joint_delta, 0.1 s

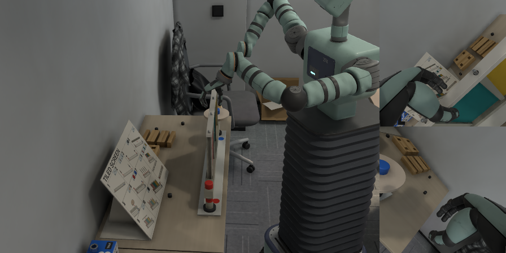R joints 57 121 -98 133 35 -36 103, 293 -486 201, 0 1 -100, 93 -37 0, 28, tips 13 20 104, 20 60 105, 5 60 105. L joints 83 21 -57 81 84 -99 79, 528 -66 328, -4 4 -100, -92 39 5, 41, tips 13 -13 105, 18 -66 106, 4 -66 105. Torso joints 344. Base. Camera 1122 1447 1146, -27 -83 -49, -94 33 -4

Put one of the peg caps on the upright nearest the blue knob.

R495449547432586530387503t500499500i500500500m500501500 L522514512507536475508499t500500500i500500500m500499500 B500500500
